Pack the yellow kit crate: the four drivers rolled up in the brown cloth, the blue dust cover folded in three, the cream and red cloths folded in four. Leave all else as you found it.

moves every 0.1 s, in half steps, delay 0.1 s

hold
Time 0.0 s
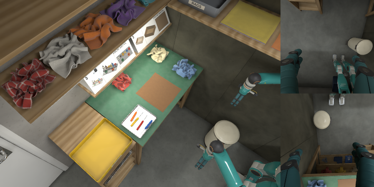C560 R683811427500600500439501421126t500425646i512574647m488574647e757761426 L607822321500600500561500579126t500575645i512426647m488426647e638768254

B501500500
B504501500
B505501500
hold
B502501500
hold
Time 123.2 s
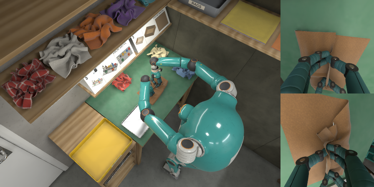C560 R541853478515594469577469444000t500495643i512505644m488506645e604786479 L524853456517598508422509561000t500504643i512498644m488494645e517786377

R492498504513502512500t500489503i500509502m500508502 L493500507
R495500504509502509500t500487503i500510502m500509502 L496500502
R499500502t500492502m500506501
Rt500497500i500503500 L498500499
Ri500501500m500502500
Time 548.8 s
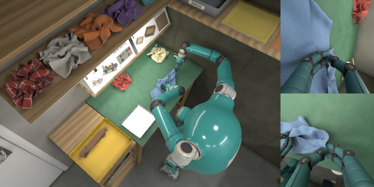C560 R584837507487596476551528582000t500496646i512506649m488500645e656780484 L551849469454569555455428553000t500506646i512498647m488498647e532777387

R498474496516508512500 L495464494500494500500
R496468495518510513500 L493454490499494502500
R494464495515508513500 L488450489499494502500
R492464494513508512500 L487452488500494500500
R492464494515510513500 L485452487500494500500
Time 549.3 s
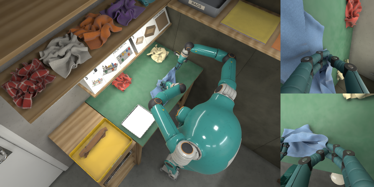C560 R582829506475596491554522582000t500496646i512506649m488500645e664773482 L549838467451569553453428551000t500506646i512498647m488498647e529771387

R490464493515510513500 L486452485500494500500
R490466490514510515500 L487452483502492501500e486464495
R488466489514512515500 L486454482500492503500
R488466486512510514500 L483452483500492503500
R484466484511510513500 L481454482502494501500
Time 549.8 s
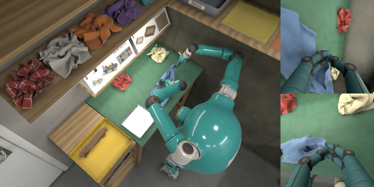C560 R579819504463592507559518579000t500496646i512506649m488500645e672765479 L545825462447568550450427547000t500506646i512498647m488498647e524762385

R482466484511510513500 L482454480502494501500
R482466484512508511500 L482456480500494500500
R482466484510508510500 L482456480500494500500
R483468486509508511500 L482456480500494503500
R482468484509508511500 L481456479500494503500
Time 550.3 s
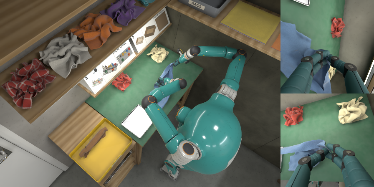C560 R574810500454587520564516575000t500496646i512506649m488500645e674758478 L540813457444568548448426544000t500506646i512498647m488498647e518755382

R483468483509508509500 L482456480502494501500
R485472487507506507500 L484466484
R489482492505504506500 L488476489500498500500
R495492496 L495486494499498502500
hold
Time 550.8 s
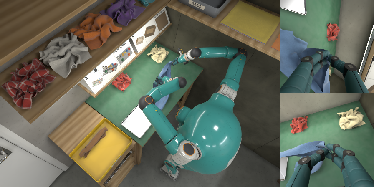C560 R570803496449581528567516573000t500496646i512506649m488500645e674756477 L535803452441567546447426541000t500506646i512498647m488498647e514749378

hold
R500500500
hold
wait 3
R497490498502500501500 L497492498
R493480493503500502500 L491482491502500501500
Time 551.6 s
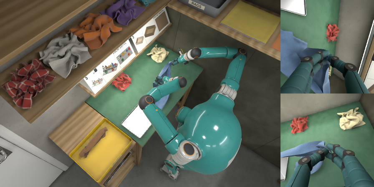C560 R570803496449581528567516573000t500496646i512506649m488500645e674755477 L536803452441567546448425541000t500506646i512498647m488498647e515748378

R491468489504500505500 L488470486503500502500
R489462485505500506500 L486462482
R487458483507502507500 L485458479502500504500
R487458483507502507500 L482456480
R486458482504500508500 L484458481502498504500e488468479
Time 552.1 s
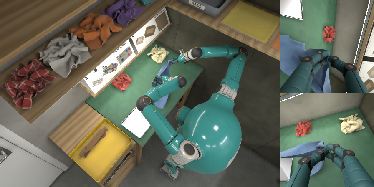C560 R567795493446578532567516573000t500496646i512506649m488500645e673753477 L532795448440565547449424540000t500506646i512498647m488498647e511743375

R484458484504500508500e493490503 L484458481502498504500e488468479
R486458485506500509500e490492503 L483458483503500502500e486472478
R487458483507500507500e488500503 L483460483503500502500
R486458482507500507500e488502506 L484458481504500505500
R484458484506500509500 L484458481
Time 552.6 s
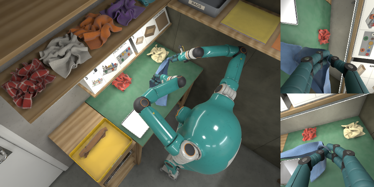C560 R563783489440571537566517574000t500496646i512506649m488500645e671752478 L528783443438562548451421538000t500506646i512498647m488498647e507736368

R484458484504500508500 L484458481502500504500
R484460484505502506500 L483458483502498504500
R484460484507500507500 L483458483502498504500
R484458484506500509500 L483458483503500502500
R486458482504500508500 L484458481503500502500
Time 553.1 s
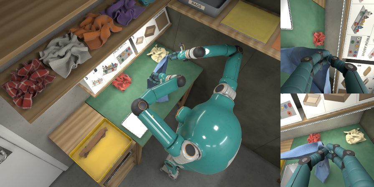C560 R559771485436565541565517574000t500496646i512506649m488500645e666753481 L523772438435558549454419535000t500506646i512498647m488498647e504729362

R486458482504500505500 L481458482502500504500
R484458484504500505500 L481458482502500504500
R483460486504500505500 L483458483503500502500
R482460484505500506500 L483460483503500502500
R483458483505502506500 L483458483502500504500
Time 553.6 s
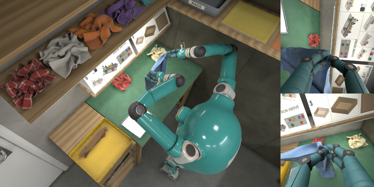C560 R555760480432559543564519575000t500496646i512506649m488500645e658753484 L518760433434555551456416533000t500506646i512498647m488498647e501724354

R483458483505502506500 L483458483502500504500
R483458483505500506500 L482458484502500504500
R483460483505500506500 L480458483
R483460486505500506500 L482460484503500502500
R487466488504500505500 L485468487503500502500
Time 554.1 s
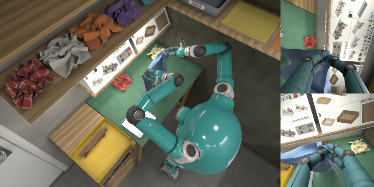C560 R550748476429553547563518575000t500496646i512506649m488500645e646752486 L513748429433552552459415532000t500506646i512498647m488498647e499720346

R490478490502500504500 L490476490
R495488496 L495488496
L498496499
R500500500
hold
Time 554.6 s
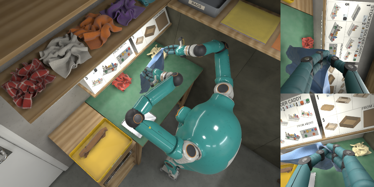C560 R548743474427550548563519576000t500496646i512506649m488500645e641750486 L511743427432551553460414531000t500506646i512498647m488498647e499718343

hold
hold
hold
hold
hold
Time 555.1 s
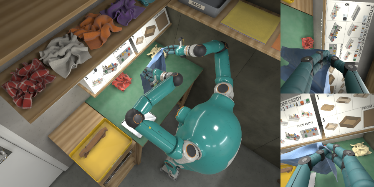C560 R548743474427550548562519576000t500496646i512506649m488500645e641750487 L511743427432551553460414531000t500506646i512498647m488498647e499718343

hold
hold
hold
hold
hold
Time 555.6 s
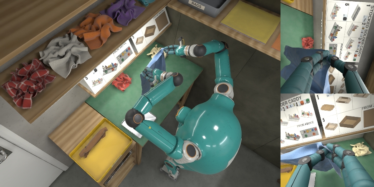C560 R548743474427550547562519576000t500496646i512506649m488500645e641750486 L511743427432551553460414531000t500506646i512498647m488498647e499718343

hold
hold
hold
hold
hold
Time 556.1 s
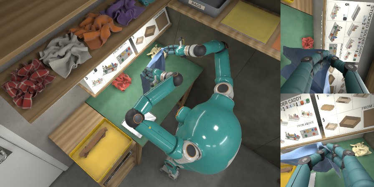C560 R548743474427550548562519576000t500496646i512506649m488500645e641750486 L511743427432551553460414531000t500506646i512498647m488498647e499718343

hold
hold
hold
hold
hold
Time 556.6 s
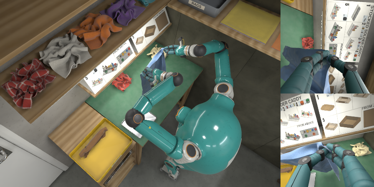C560 R548743474427550548562519576000t500496646i512506649m488500645e641750486 L511743427432551553460414531000t500506646i512498647m488498647e499718343

hold
hold
hold
hold
hold
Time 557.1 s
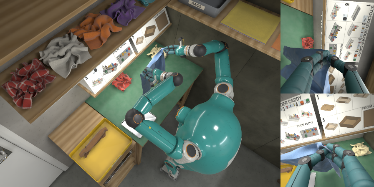C560 R548743474427550548562519576000t500496646i512506649m488500645e641750486 L511743427432551553460414531000t500506646i512498647m488498647e499718343

hold
hold
hold
hold
hold
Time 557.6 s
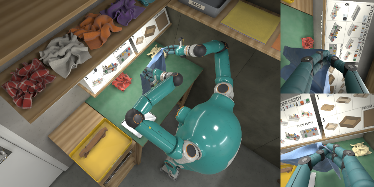C560 R548743474427550548562519576000t500496646i512506649m488500645e641750486 L511743427432551553460414531000t500506646i512498647m488498647e499718343

hold
hold
hold
hold
hold
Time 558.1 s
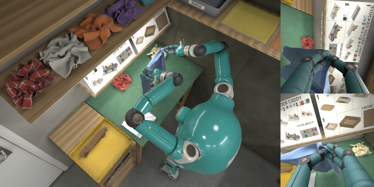C560 R548743474427550548562519576000t500496646i512506649m488500645e641750486 L511743427432551553460414531000t500506646i512498647m488498647e499718343

hold
hold
R496498495500496500500 L495498494
R492498487500492500500 L491498486502500501500
R488496479500490500500 L486496478e493494473
R484496474500486500500 L483496473
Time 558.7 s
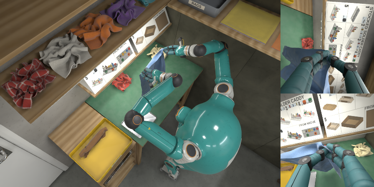C560 R546743472426550545560519578000t500496646i512506649m488500645e641750487 L510743425432550553460413530000t500506646i512498647m488498647e498718341

R483494473502484501500 L482494470
R484494474500484503500 L481496469499500502500
R484496474499484502500 L481494469
R483496473500484500500 L482496470
R483494473500484500500 L482496470502498501500
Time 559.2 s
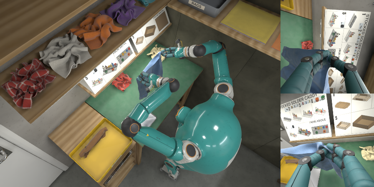C560 R542741465420549533547519586000t500496646i512506649m488500645e637751487 L505741416431549553461413530000t500506646i512498647m488498647e495718331

R483496473499484502500 L479496470
R483496473500484503500 L479494470
R483496473502484501500 L481494469
R483494473500484500500 L481494469
R481494474499484502500 L482496470500500503500
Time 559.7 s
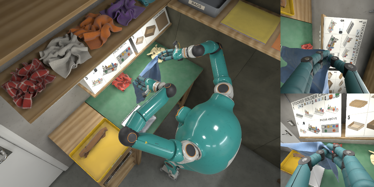C560 R537740457415548521534519592000t500496646i512506649m488500645e633752487 L499740408431549553461413529000t500506646i512498647m488498647e492719321

R483496473499484502500 L481496472
R484496474500484500500 L479496470
R483494473502484501500 L481494469e498502452
R483496473502484501500 L481494469e501502454
R483496473500484500500 L481494469e500506456
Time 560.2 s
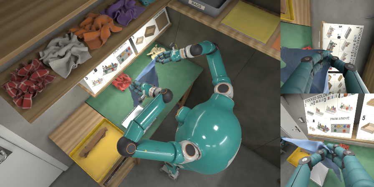C560 R532739449412548508519519596000t500496646i512506649m488500645e627754487 L494739400430548554462412529000t500506646i512498647m488498647e491721310

R481494474499484502500 L482494470502500501500e503506458
R481498474499484502500 L481498472
R484494474500484503500 L481494472
R488496479500488500500 L485498477
R491496486500492500500 L490496483
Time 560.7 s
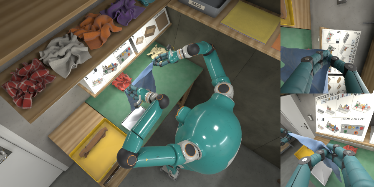C560 R527738442412547495505519598000t500496646i512506649m488500645e622755486 L489737392430547554463412529000t500506646i512498647m488498647e491723299

R495498494 L494498491
R498500499500498500500
R500500500
hold
hold
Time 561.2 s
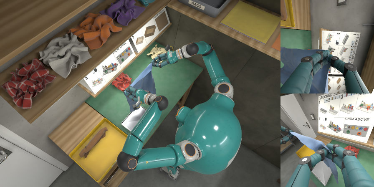C560 R526737440412547493502519598000t500496646i512506649m488500645e620755486 L488737390430547554463412529000t500506646i512498647m488498647e492723295

hold
hold
hold
hold
hold
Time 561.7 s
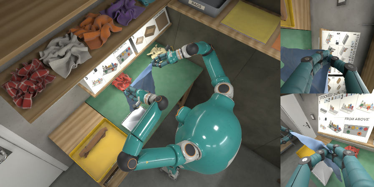C560 R526737440412547493502519598000t500496646i512506649m488500645e620755486 L488737390430547554463412529000t500506646i512498647m488498647e492723295

hold
hold
hold
hold
hold
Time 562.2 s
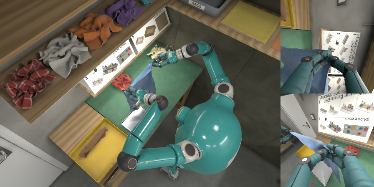C560 R526737440412547493502519598000t500496646i512506649m488500645e620755486 L488737390430547554463412529000t500506646i512498647m488498647e492723295

hold
hold
hold
hold
hold
